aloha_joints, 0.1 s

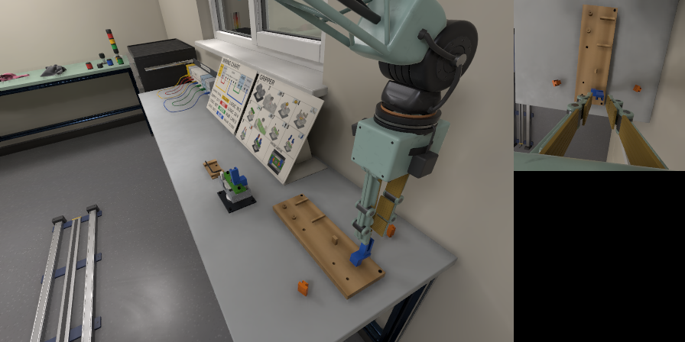R joints 7 66 54 -1 62 -97, 1044 -133 126, -5 -1 -100, 100 0 -5, 37. Torso joints 168. Base. Camera 695 -369 557, 32 75 -58, 89 -44 -8
[0.125, 1.157, 0.950, -0.019, 1.085, -1.686, 0.21, 0.168, 0.000, 0.000, 0.000]

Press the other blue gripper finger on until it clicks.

[0.124, 1.169, 0.955, -0.019, 1.067, -1.685, 0.16, 0.167, 0.000, 0.000, 0.000]
